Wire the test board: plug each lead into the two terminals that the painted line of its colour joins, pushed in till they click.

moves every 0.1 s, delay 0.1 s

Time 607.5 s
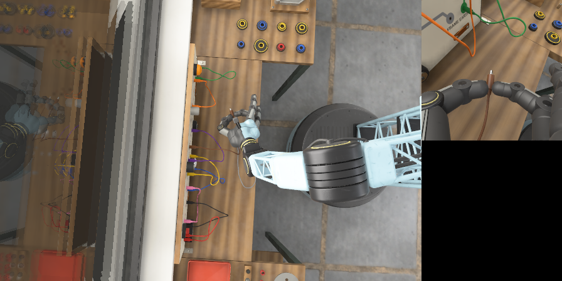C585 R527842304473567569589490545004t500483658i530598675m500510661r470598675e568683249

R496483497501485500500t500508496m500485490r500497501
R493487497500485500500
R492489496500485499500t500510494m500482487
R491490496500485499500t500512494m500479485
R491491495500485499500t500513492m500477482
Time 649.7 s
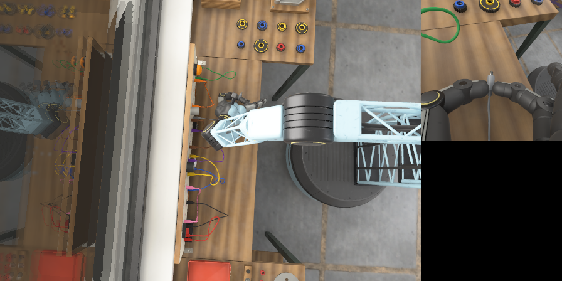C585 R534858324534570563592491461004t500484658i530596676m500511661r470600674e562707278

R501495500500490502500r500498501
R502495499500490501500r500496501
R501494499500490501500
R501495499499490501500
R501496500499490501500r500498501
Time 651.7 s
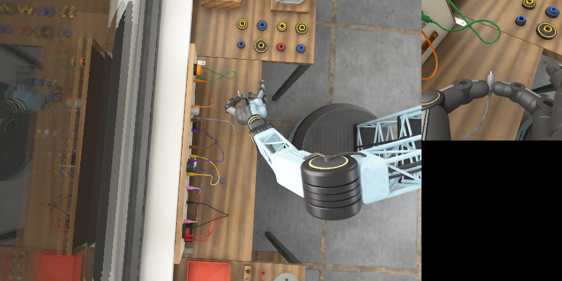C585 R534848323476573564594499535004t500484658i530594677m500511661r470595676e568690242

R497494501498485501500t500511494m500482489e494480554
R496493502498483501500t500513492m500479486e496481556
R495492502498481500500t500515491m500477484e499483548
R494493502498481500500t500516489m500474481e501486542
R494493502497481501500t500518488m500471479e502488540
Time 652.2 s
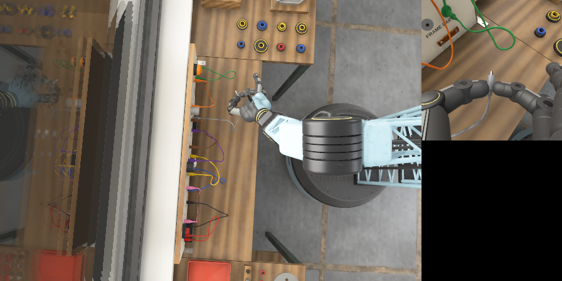C585 R532845323459574554580501560004t500484658i530594677m500511661r470595676e566681264

R494492503497481501500t500519487m500470477
R494492502498480500500
R495493502498480500500
R493493503498481500500
R492493504497481500500
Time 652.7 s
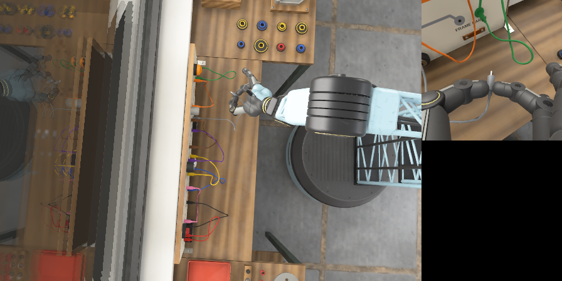C585 R529841323444575534555503583004t500484658i530594677m500511661r470595676e567675283

R488494504498482499500
R479497505498484499500e507494531
R472499506499487499500e505499524
R471501506499490499500e504501520
R476501505499493499500e503501515
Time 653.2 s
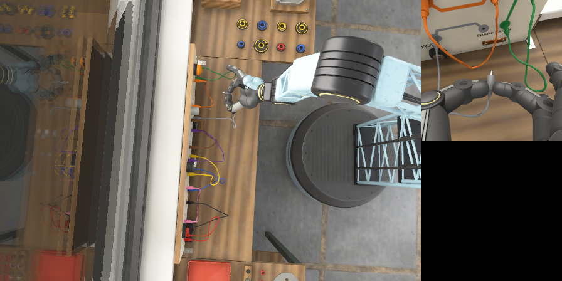C585 R520839325438577514529505596004t500484658i530594677m500511661r470595676e570672298

R487500503
Rm500470478
Rt500518489i500499500m500472480r500499500
Rt500514492i500497501m500477485r500496502
Rt500511494i500495502m500482489r500495502
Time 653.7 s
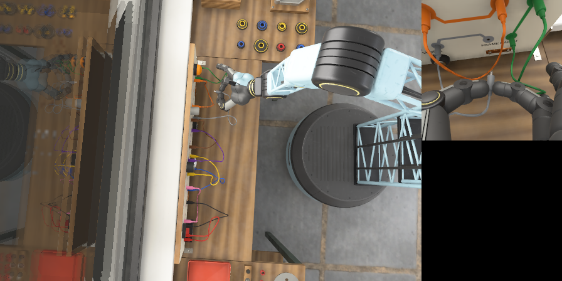C585 R514840326438578510523506597004t500484658i530594677m500511661r470595676e571672302

Ri500498501m500483490r500498501
Ri500501500r500501500
hold
R495501501
R486503501i500502499r500501499
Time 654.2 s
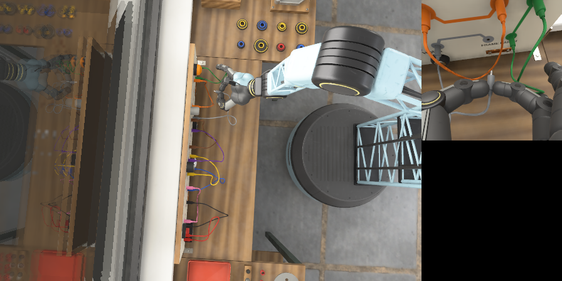C585 R514840326438578510523506597004t500484659i530592677m500511662r470593677e571672302

R479505502
R477507503
R479507503
R482506502
R484506501e497510499
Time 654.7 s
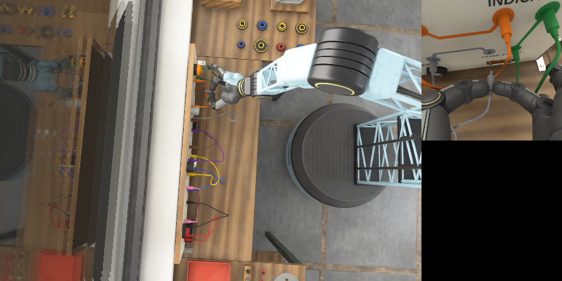C585 R504843327438578510523506597004t500484659i530594677m500511662r470594676e570677303

R486507501e497510499
R489505500e498507500
R494502500e499503500
Rt500512493m500480487e499502499
Rt500514491m500477484
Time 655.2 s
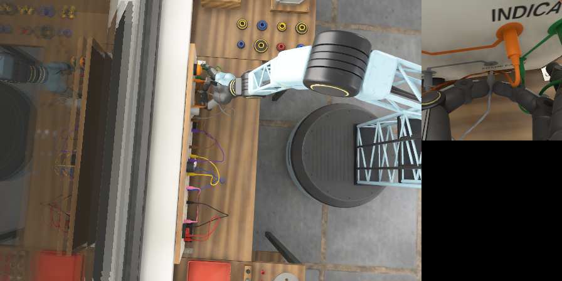C585 R498845327438578510523506597004t500484659i530594676m500511662r470594676e569681303

Rt500516490m500474482
R497501501t500519488m500471478
R492501501499500499500t500520486m500468475
R490501501
R492499501t500520486
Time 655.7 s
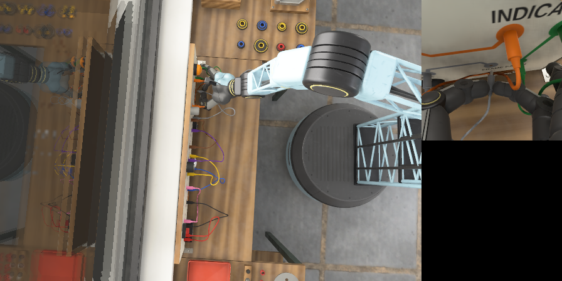C585 R496846328438578510523506597004t500485659i530594676m500511662r470594676e569681304

R495498500501500501500
R497498500502499504500e496505489
R498499500504498507500
R499499500506498510500
R500499500507498512500
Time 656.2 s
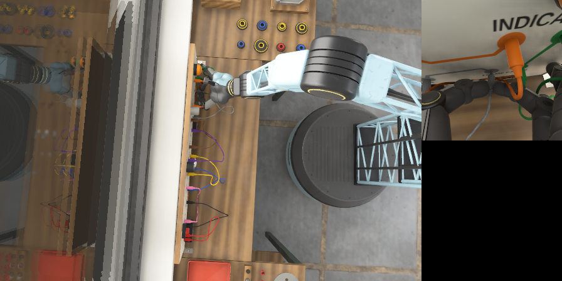C585 R494846328434574511522506597004t500485659i530594676m500511662r470594676e568684301

R500500500507498514500
R500500500507498514500
R500501501507498514500t500519487m500470478
R500500501507497514500t500520486m500468475
R500501500507497514500
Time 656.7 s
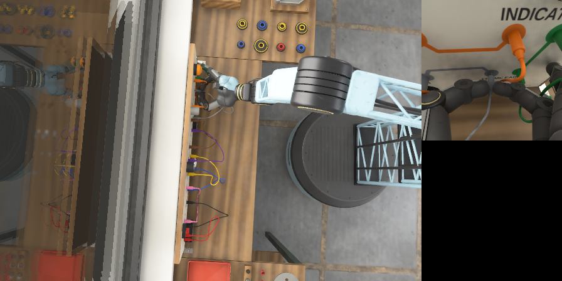C585 R495845328420558515518499598004t500484659i530594676m500511662r470594676e564695295

R500501500506497513500t500519487m500470478
R499501501506497513500t500520486m500468476e498531498
R499501501506496514500
R499501501506496514500
R499500501506497514500
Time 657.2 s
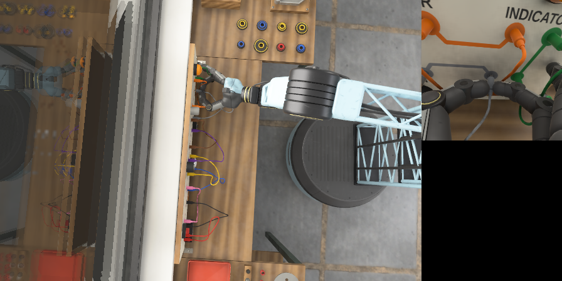C585 R495846328407533515513491599004t500484659i530594676m500511662r470594676e563710294

R499501501506497514500
R499501501506497514500e503537500
R498501501506497515500
R498501500505497514500
R499502500504498512500
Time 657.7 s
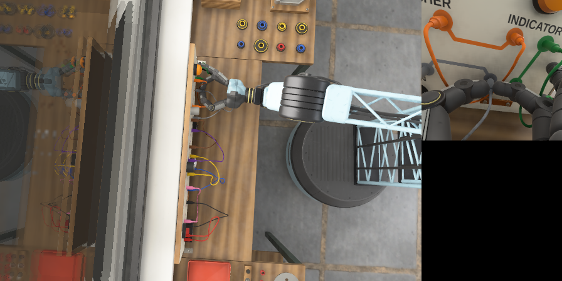C585 R495845328401508512510483598004t500485659i530594676m500511662r470594676e564727295

R499500500503499508500
R499500500502500504500
hold
hold
hold
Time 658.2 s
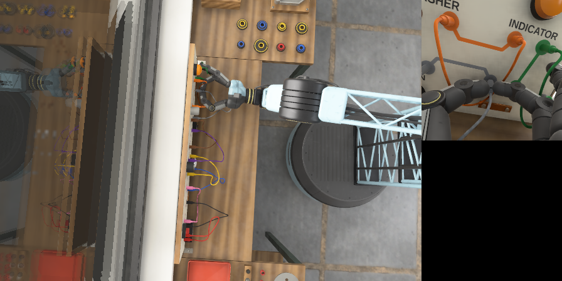C585 R495846328401496510511479597004t500485659i530594676m500511662r470594676e566736296

R495499501
R491499501
R488499502
R486498502
hold
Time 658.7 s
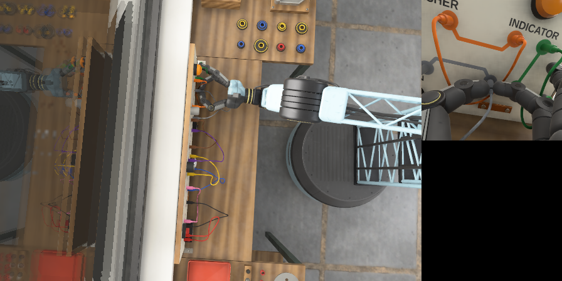C585 R494846329401496510511479597004t500485659i530594676m500511662r470594676e566736296

hold
hold
R496500501499500500500t500519488i500503499m500471478r500503499
R498500500t500510493i500515492m500483488r500514493
R499500500t500500498i500521488m500499496r500522487
